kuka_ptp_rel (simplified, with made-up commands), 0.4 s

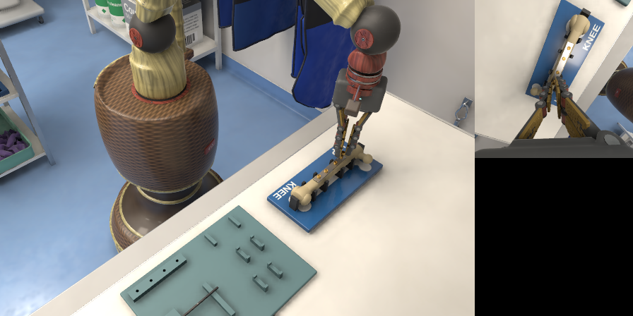R joints 12 17 20 79 0 64 -111, 645 -131 89, 0 0 -100, -99 -16 0, 7. Torso joints 46. Base. Camera 757 -825 730, -34 61 -72, 88 48 0

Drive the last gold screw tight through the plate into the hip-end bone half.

PTP_REL {A1 -0.05, A2 0.40, A3 0.25, A4 -0.03, A5 -0.01, A6 -0.56, A7 0.06}
GRIP(0.0)
